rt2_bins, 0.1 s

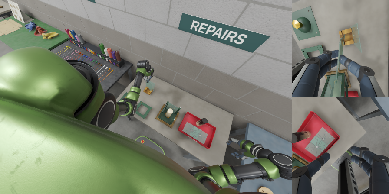R 407 -441 285, 0 0 -100, -67 -75 0, 46, tips 0 -32 146, 12 31 146, -12 31 147. L 611 346 251, -6 3 -100, 94 -34 -7, 0, tips 0 4 144, 12 -9 146, -12 -9 146. Base. Camera 89 35 1018, 40 26 -88, 54 -84 0

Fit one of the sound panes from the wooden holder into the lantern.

0 128 128 128 128 128 128 161 128 128 128 128 128 128 128 128 128 128 122 135 128 129 116 255 128 128 128 128 128 128 128 128 128 128 128 128
